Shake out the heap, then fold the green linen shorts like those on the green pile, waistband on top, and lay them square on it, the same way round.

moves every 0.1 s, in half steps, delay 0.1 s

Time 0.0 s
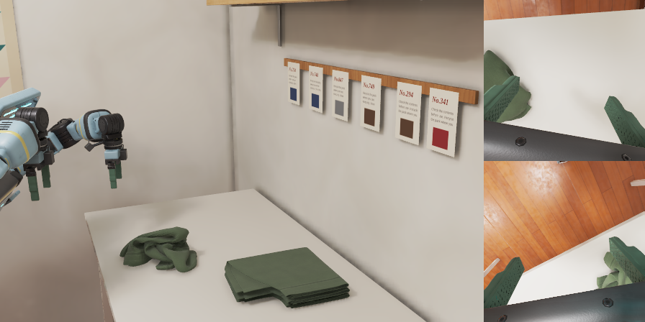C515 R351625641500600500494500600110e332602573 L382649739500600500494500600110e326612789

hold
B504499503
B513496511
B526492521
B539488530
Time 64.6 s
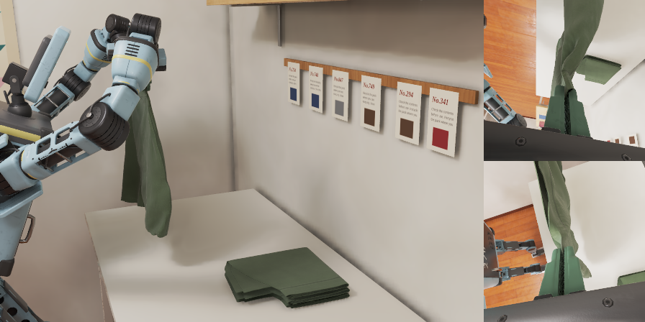C515 R427555672485582555596500527003e413567595 L398556751520582446594500535003e336566798

hold
hold
hold
hold
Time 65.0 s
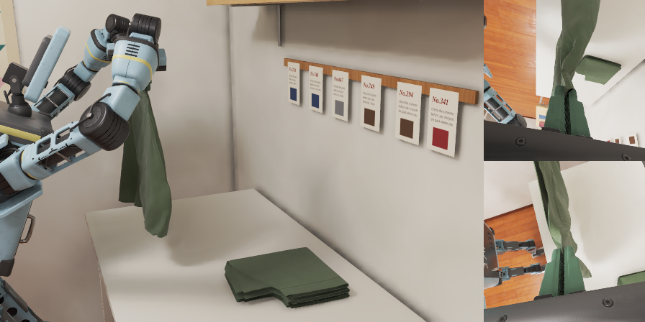C515 R427555672485582555596500527003e413567595 L398556751520582446594500535003e336566798

hold
hold
hold
hold
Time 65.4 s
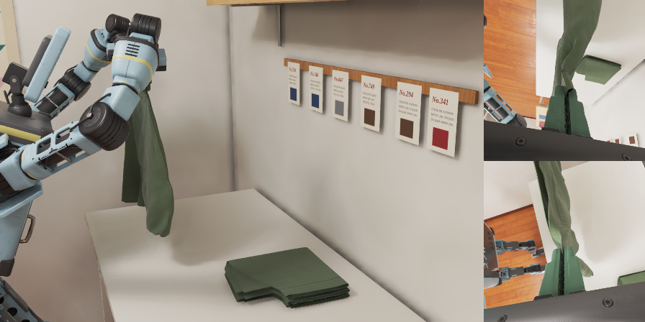C515 R427555672485582555596500527003e413567595 L398556751520582446594500535003e336566798

hold
hold
hold
hold
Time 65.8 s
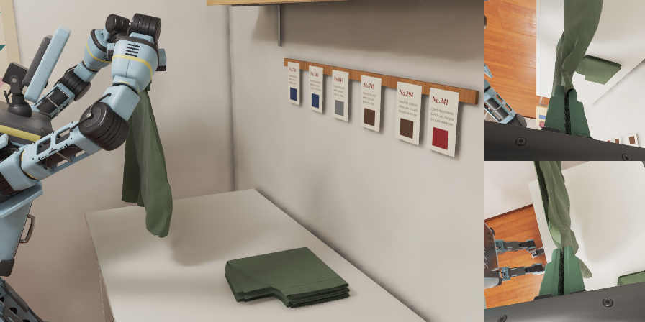C515 R427555672485582555596500527003e413567595 L398556751520582446594500535003e336566798

hold
B506498500
B518494500
B533489500
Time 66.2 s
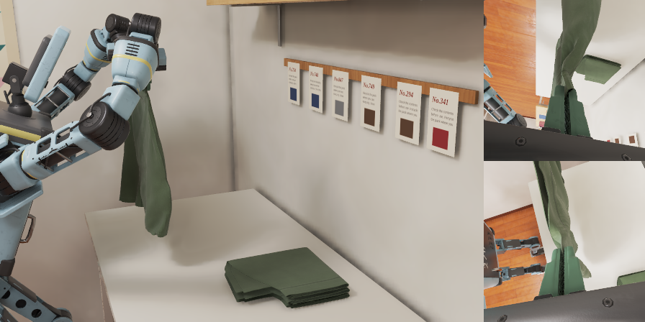C515 R427555672485582555596500527003e413567595 L399555751521582446594499535003e337566798

B544485499
B549483499
R506502498500500500500 B548484499
B540487500
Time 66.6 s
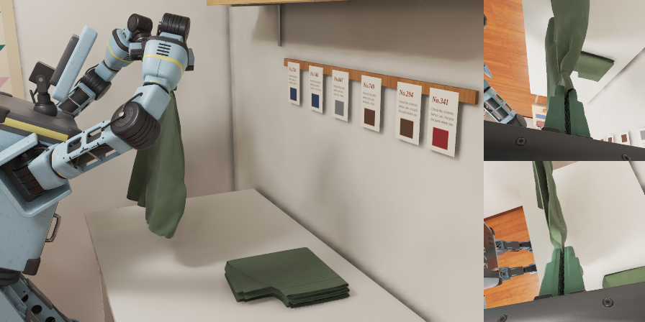C515 R450556672485582555596500526003e431567595 L421556751520582446594500535003e356566799

B526492500
B510497500
R487494501
hold
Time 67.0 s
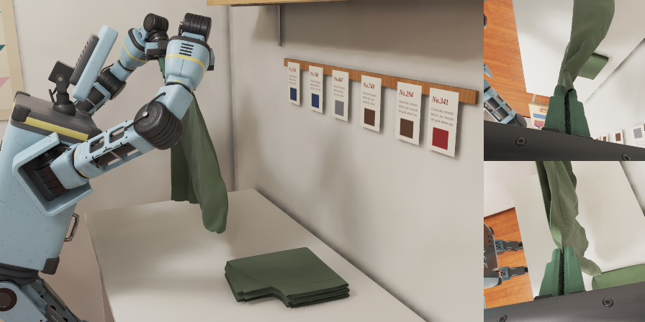C515 R461556673485582555596500526003e445568596 L432556752520582446594500535003e369566799

hold
hold
hold
hold
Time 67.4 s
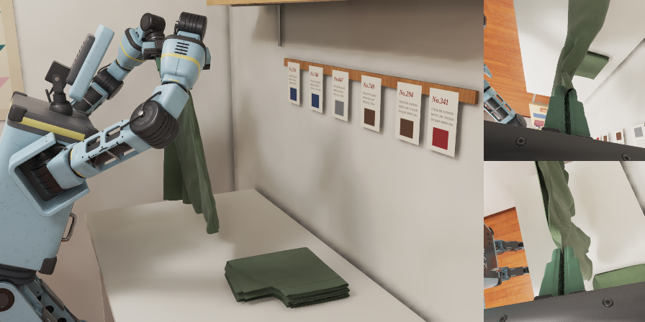C515 R459556673485582555597500526003e444567596 L430556752520582446594500535003e368566799

hold
L497500500
hold
hold
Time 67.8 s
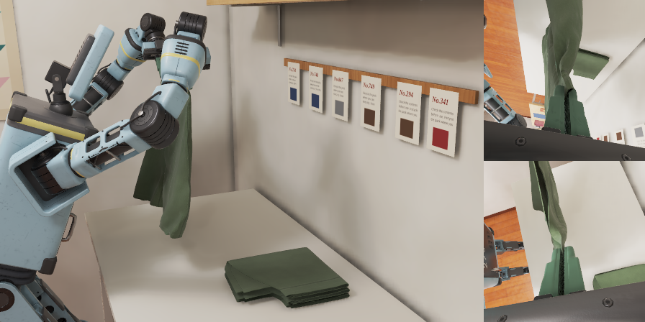C515 R459555673485582555596500526003e444567596 L430556751520582446594500535003e368566799

hold
hold
hold
L500498500
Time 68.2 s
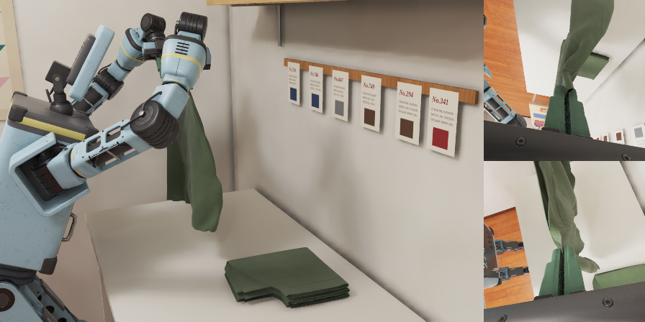C515 R459555673485582555596500526003e444567596 L430556752520582446594500535003e368567799

hold
hold
hold
hold
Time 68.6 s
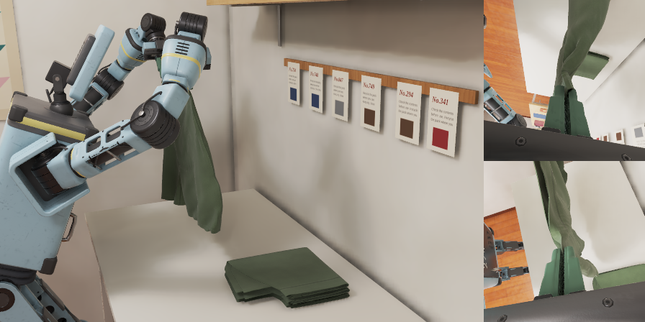C515 R459555673485582555596500526003e444567596 L430556752520582446594500535003e368566799

hold
hold
hold
hold
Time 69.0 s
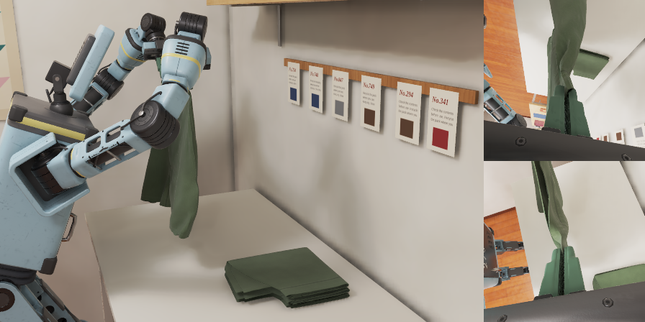C515 R459555673485582555596500526003e444567596 L430556751520582446594500535003e368566799

hold
hold
hold
hold
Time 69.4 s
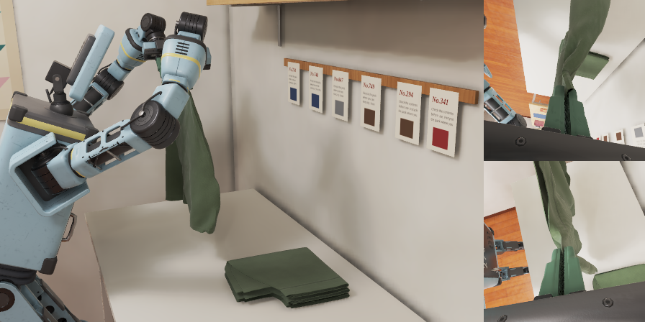C515 R459555673485582555596500526003e444567596 L430556752520582446594500535003e368566799

hold
hold
hold
hold
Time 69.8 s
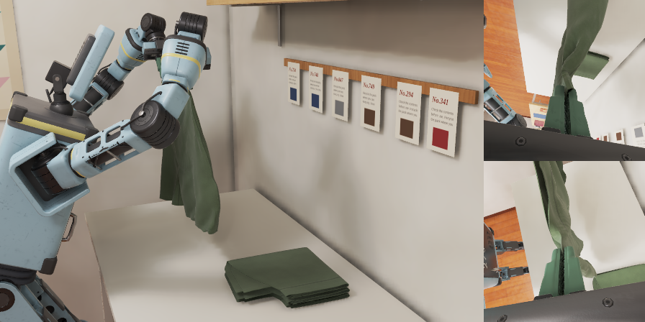C515 R459555673485582555596500526003e444567596 L430556752520582446594500535003e368566799

hold
hold
hold
hold
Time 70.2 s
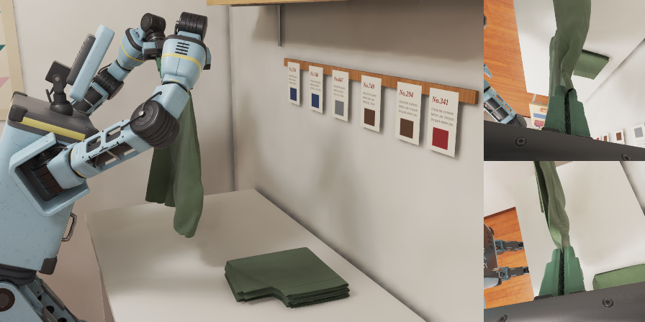C515 R459555673485582555596500526003e444567596 L430556752520582446594500535003e368566799

hold
hold
hold
hold
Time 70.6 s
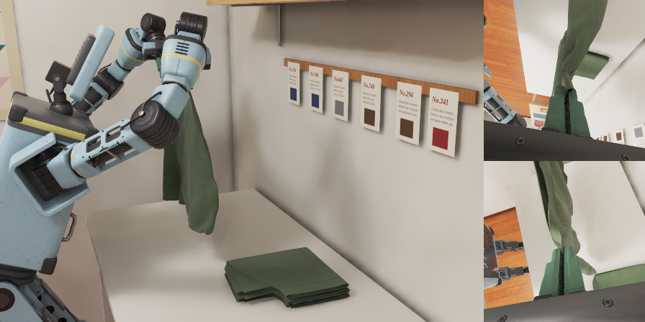C515 R459555673485582555596500526003e444567596 L430556752520582446594500535003e368566799

hold
hold
hold
hold
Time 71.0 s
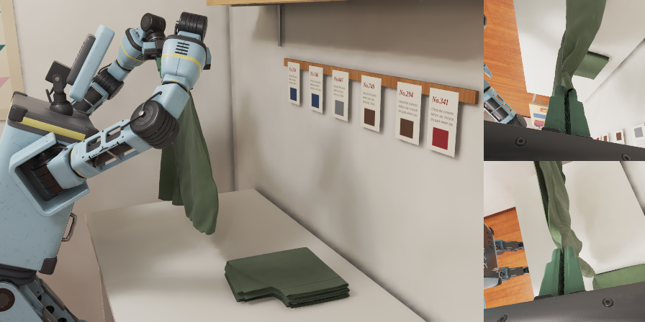C515 R459555673485582555596500526003e444567596 L430556752520582446594500535003e368566799

hold
hold
hold
hold
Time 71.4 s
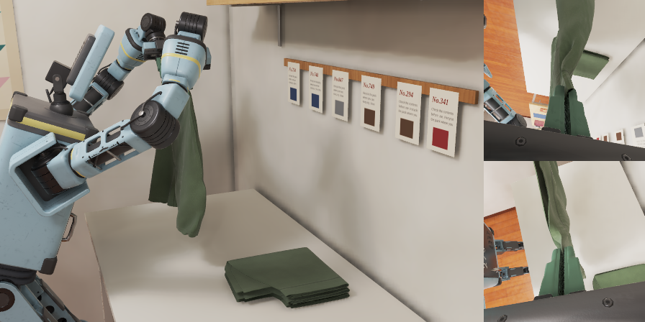C515 R459555673485582555596500526003e444567596 L430556752520582446594500535003e368566799

hold
hold
hold
hold
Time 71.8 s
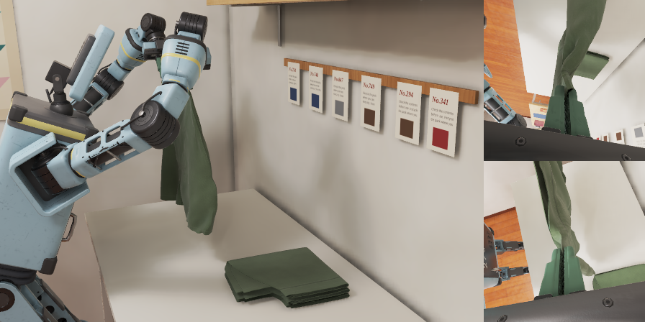C515 R459555673485582555596500526003e444567596 L430556752520582446594500535003e368566799

hold
hold
hold
hold
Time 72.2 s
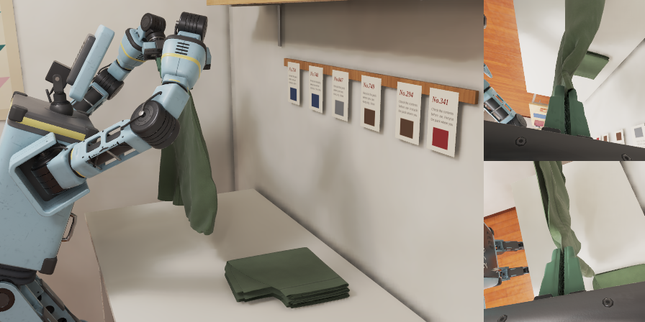C515 R459555673485582555596500526003e444567596 L430556752520582446594500535003e368566799

hold
hold
hold
hold
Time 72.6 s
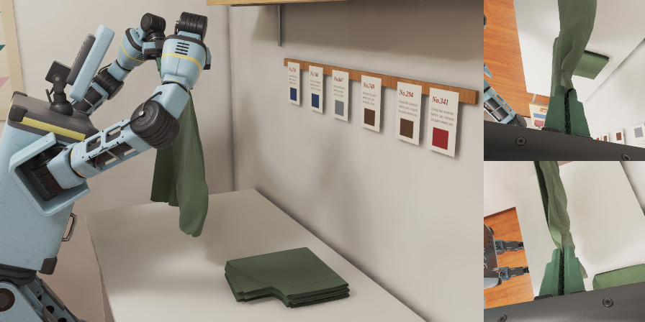C515 R459555673485582555596500526003e444567596 L430556752520582446594500535003e368566799

hold
hold
hold
hold
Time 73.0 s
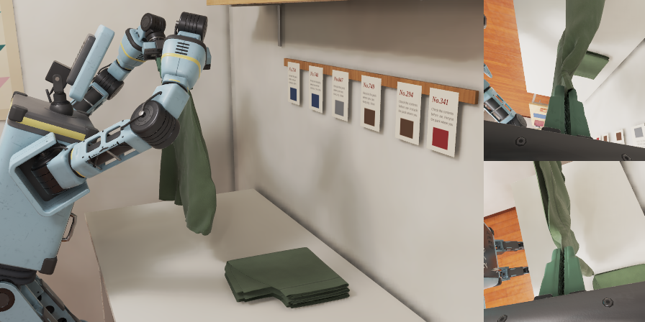C515 R459555673485582555596500526003e444567596 L430556752520582446594500535003e368566799

hold
hold
hold
hold
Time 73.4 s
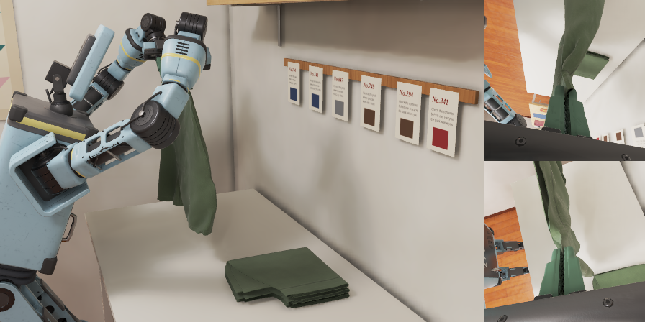C515 R459555673485582555596500526003e444567596 L430556752520582446594500535003e368566799

hold
hold
hold
hold
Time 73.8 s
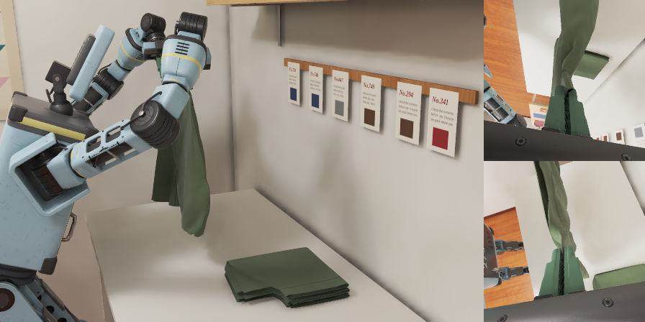C515 R459555673485582555596500526003e444567596 L430556752520582446594500535003e368566799

hold
hold
hold
hold
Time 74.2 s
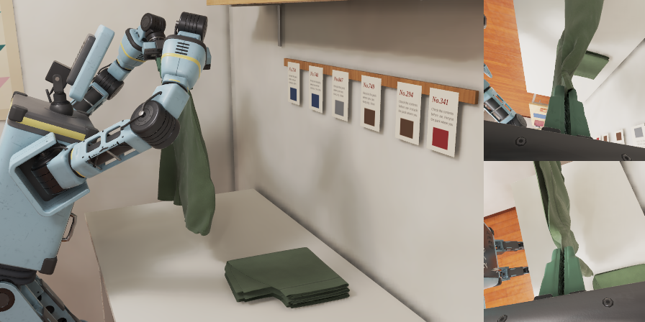C515 R459555673485582555596500526003e444567596 L430556752520582446594500535003e368566799

hold
hold
hold
hold
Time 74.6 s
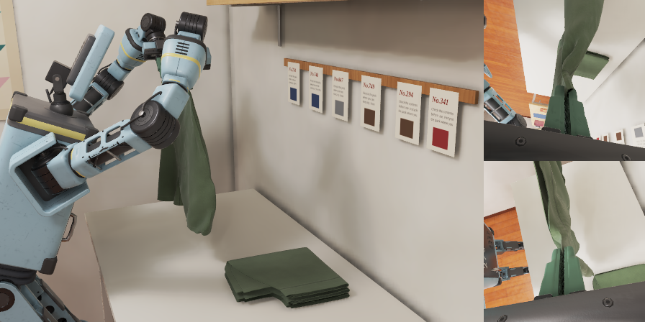C515 R459555673485582555596500526003e444567596 L430556752520582446594500535003e368566799

hold
hold
hold
hold
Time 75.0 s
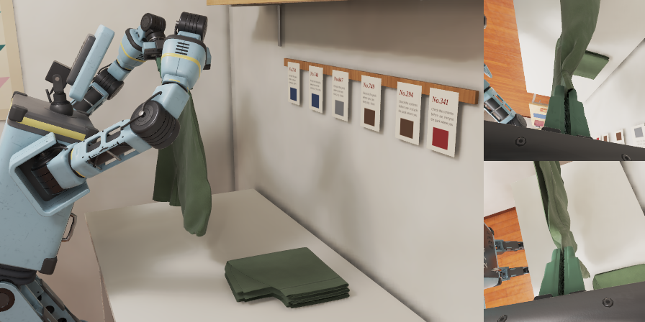C515 R459555673485582555596500526003e444567596 L430556752520582446594500535003e368566799

hold
hold
hold
hold
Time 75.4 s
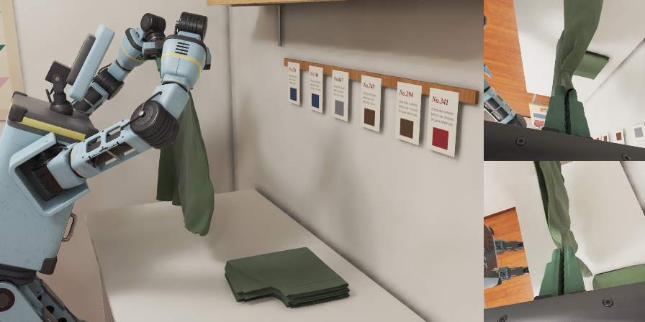C515 R459555673485582555596500526003e444567596 L430556752520582446594500535003e368566799

hold
hold
hold
hold
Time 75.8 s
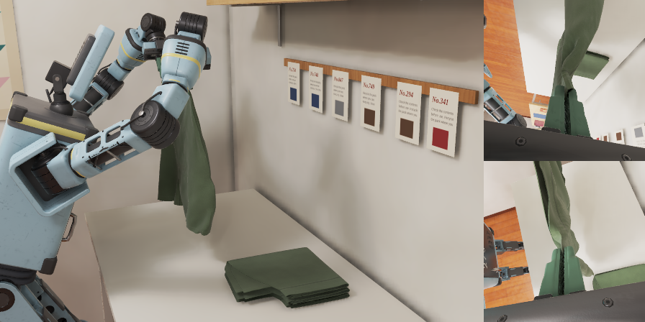C515 R459555673485582555596500526003e444567596 L430556752520582446594500535003e368566799

hold
hold
hold
hold
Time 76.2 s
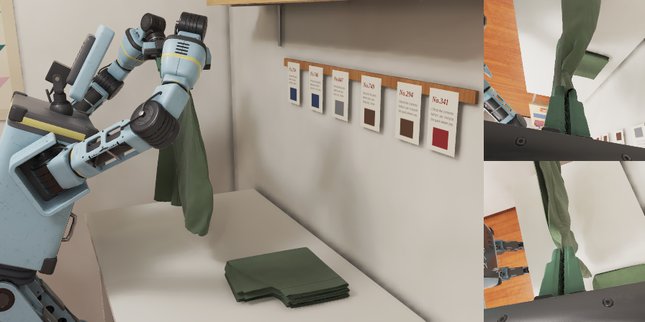C515 R459555673485582555596500526003e444567596 L430556752520582446594500535003e368566799

hold
hold
hold
hold
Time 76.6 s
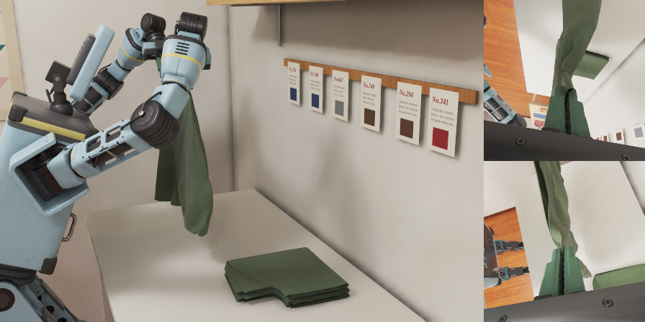C515 R459555673485582555596500526003e444567596 L430556752520582446594500535003e368566799

hold
hold
hold
hold
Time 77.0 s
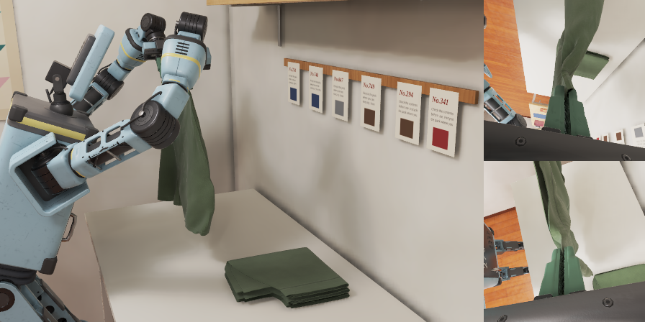C515 R459555673485582555596500526003e444567596 L430556752520582446594500535003e368566799

hold
hold
hold
hold
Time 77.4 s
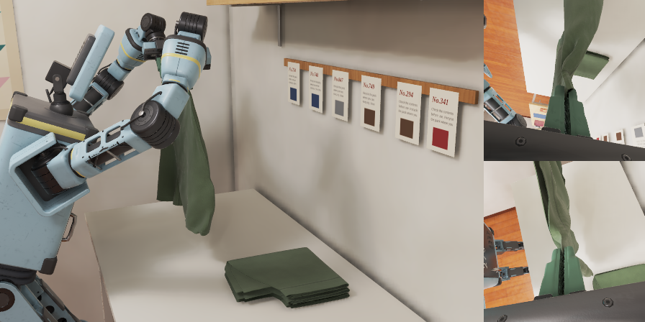C515 R459555673485582555596500526003e444567596 L430556752520582446594500535003e368566799

hold
hold
hold
hold
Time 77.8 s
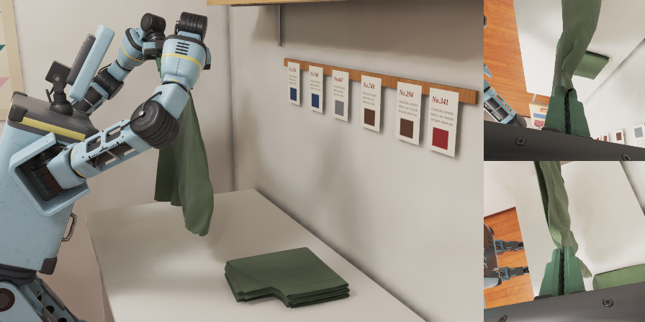C515 R459555673485582555596500526003e444567596 L430556752520582446594500535003e368566799

hold
hold
hold
hold
hold
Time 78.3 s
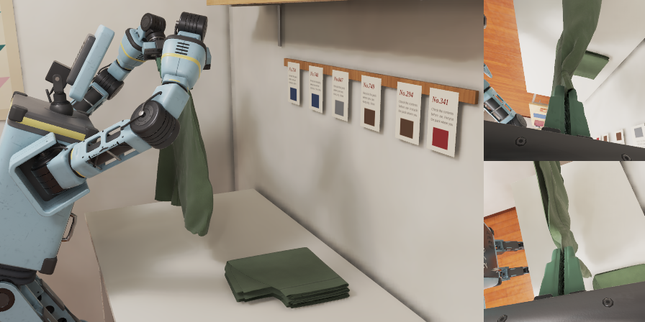C515 R459555673485582555596500526003e444567596 L430556752520582446594500535003e368566799

hold
hold
hold
hold
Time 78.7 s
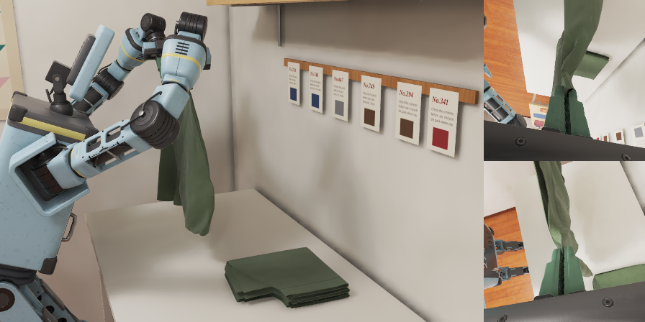C515 R459555673485582555596500526003e444567596 L430556752520582446594500535003e368566799

hold
R495500494498502501500 L509500498500504497500
R487500488498506504500 L519500497503508495500
R481500482498510507500 L529500493506510489500
R477500477497510508500 L537500491507512486500
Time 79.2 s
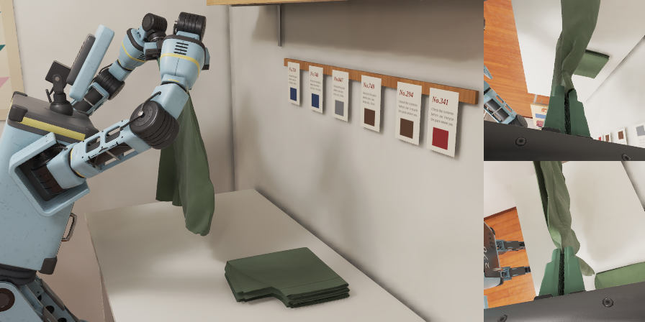C515 R457556672485582555597501524003e444568595 L432556751520582446595498532003e370566798

R473502476497512508500 L540500488508514485500
R473502478495512507500 L540502488508514485500
R474500480497512508500 L539502487507514483500
R473502481495512510500 L539502487507514483500
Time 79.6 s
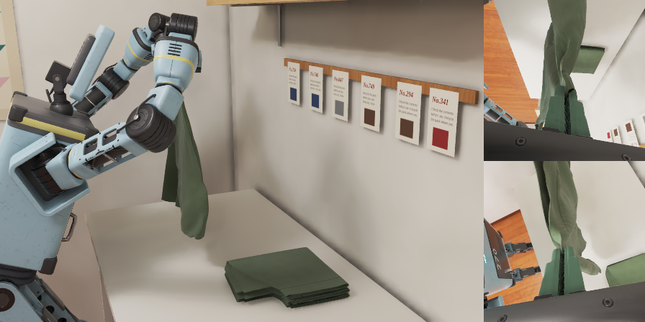C515 R452556667485583554599507515003e442568589 L441556749524583449597486522003e375565793

R476502481495514510500 L539500487508514485500
R476502481495514510500 L539500484508514485500
R477502483494512508500 L538500483508512482500
R477502486494512508500 L538502483508512482500
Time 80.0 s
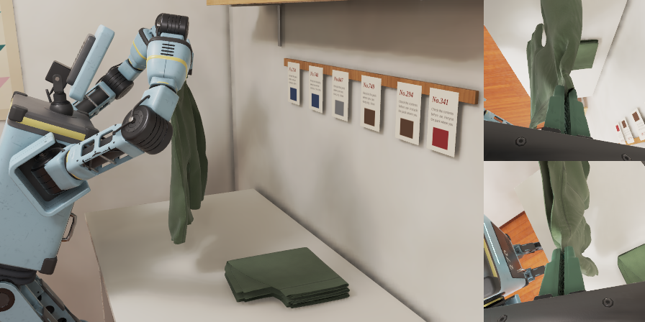C515 R447556663485584553599515505003e440568585 L449557746528582451596474510003e380565788

R478500487495514510500 L538502483508512485500
R480502486495514510500 L538502480508514485500e516492476
R481502487494514511500 L536500477508512482500
R479502489494514511500 L534500478508512482500
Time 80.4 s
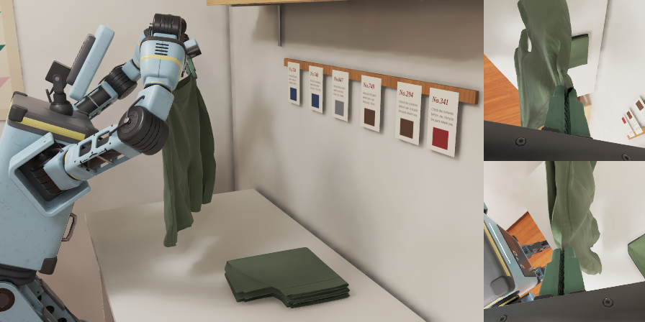C515 R442557660485585551598521494003e439568582 L458557742533582453593462499003e384564783

R481500490494514508500 L534500478507512483500
R484500490494514508500 L534502475508512485500
R485502492494514511500 L533500474510512484500
R486502493494514511500 L533500474508510482500
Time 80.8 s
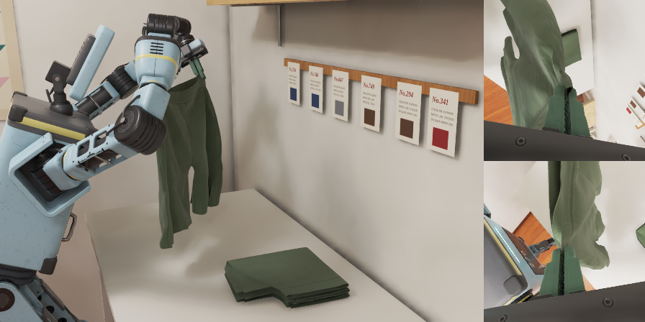C515 R438557658484586548595528482003e437567580 L465558736539580454586451487003e388563778

R486502493494514511500 L532502472507510483500
R486502496495514510500 L529502472507512483500
R487502498492514509500 L530500471508512482500
R487502498492516509500 L532500469508510482500
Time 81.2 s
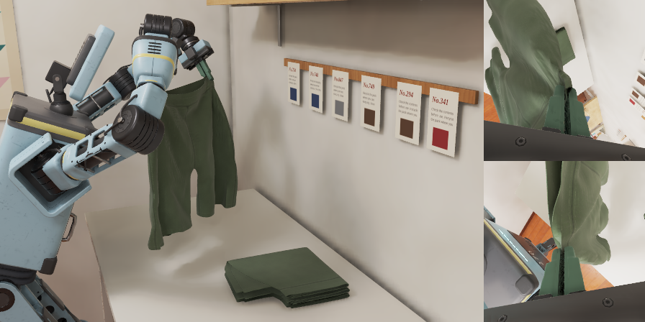C515 R435558656482587546589534471003e436567579 L472558730544578456578442477003e391564774

R487500498494516511500 L530502468508510482500
R486500499494516511500 L532502467508510482500e511496479
R487502501492516512500 L532500464508510482500
R486502502491516511500 L529500464508510482500
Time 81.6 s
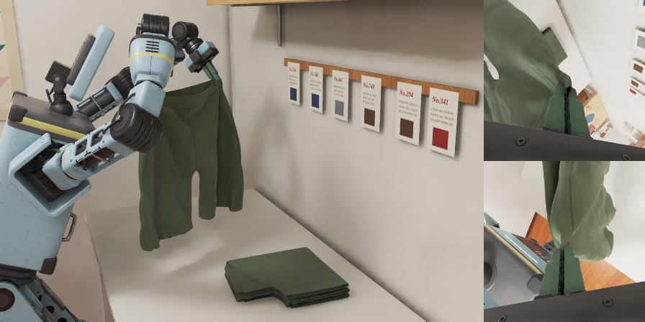C515 R432558656481588544582539459003e435565579 L480559723551574457568434467003e394564769

R487502503491514511500 L531502462508510482500
R486502505494514511500 L531502462508510482500
R486502505492516512500e493488501 L532502461507508481500
R487502506491518511500 L531502459507508481500
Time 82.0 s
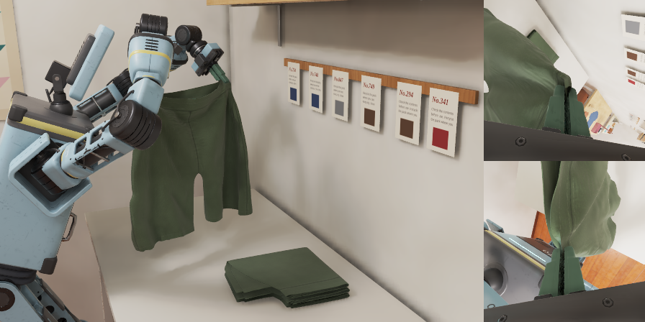C515 R429559657478589540573543447003e435564579 L486559715557570457556429457003e397565764

R488500508491516511500 L530500458510508481500
R488502508492516512500 L528500456510510481500
R488502508491516514500 L530502455507510481500
R488502511491516514500 L530502455507508481500
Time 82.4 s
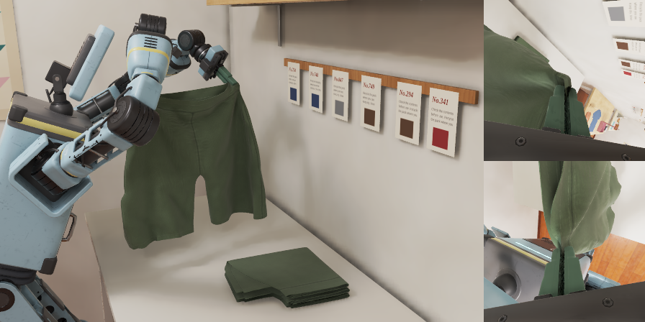C515 R426560658475589537562544435003e434562580 L493559705564564457542425449003e400566757

R491502514491518511500 L528502454508508479500e507500472
R491500514491518511500 L526502453507508481500
R491500511492514509500 L521500463505506485500
R494500508494508508500 L516500473505504488500
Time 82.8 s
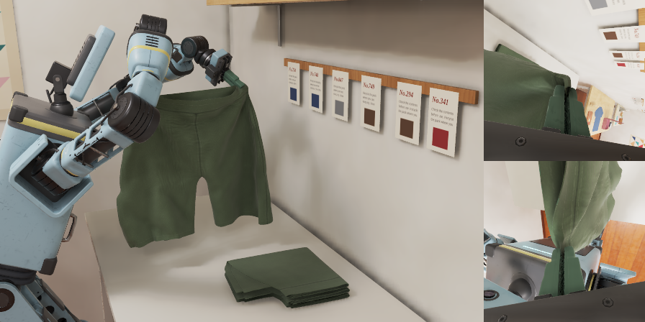C515 R424560661472590534549544425003e434560582 L499560695569557456528423443003e402567751

R497500503497504505500 L508500485
hold
hold
hold
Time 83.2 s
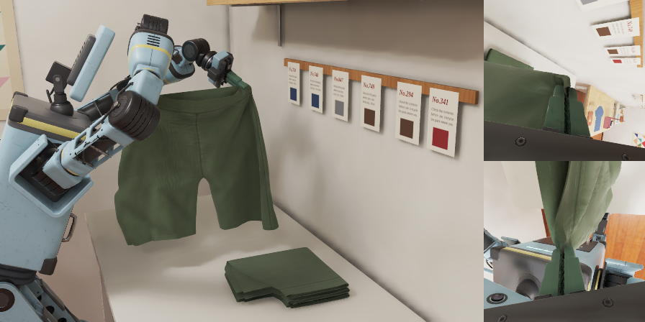C515 R424560662470589533544544422003e434559583 L501560691571555456523423441003e403567748

hold
R500500500
hold
hold
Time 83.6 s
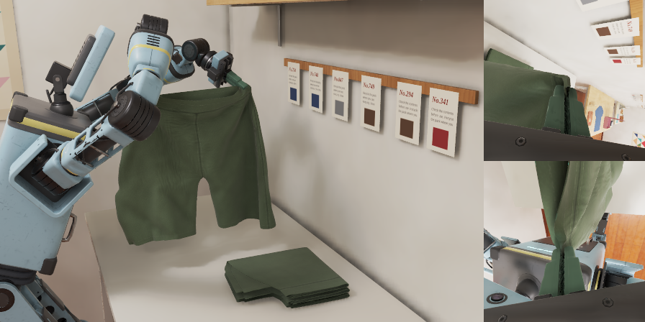C515 R424560662470589533544544422003e434559583 L501560691571555456523423441003e403567748

hold
hold
hold
hold
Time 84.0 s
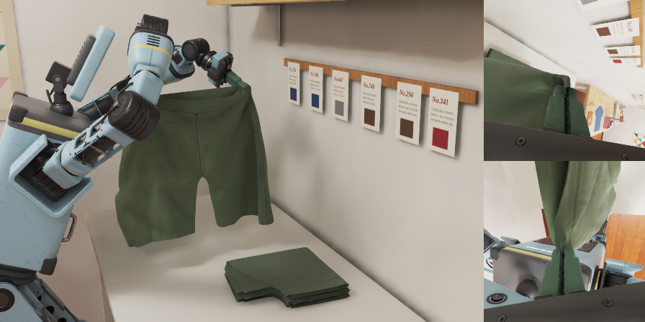C515 R424560662470589533544544422003e434559583 L501560691571555456523423441003e402567748

hold
hold
hold
hold
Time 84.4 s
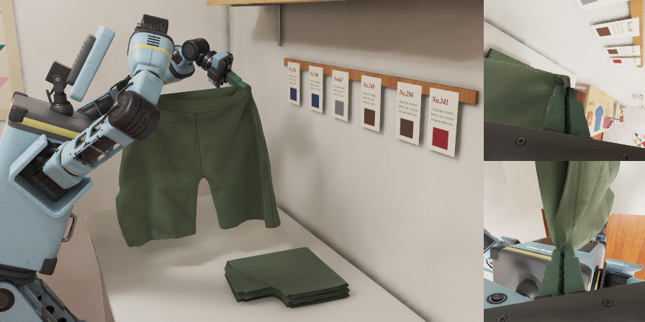C515 R424560662470589533544544422003e434559583 L501560691571555456523423441003e402567748

hold
hold
hold
hold
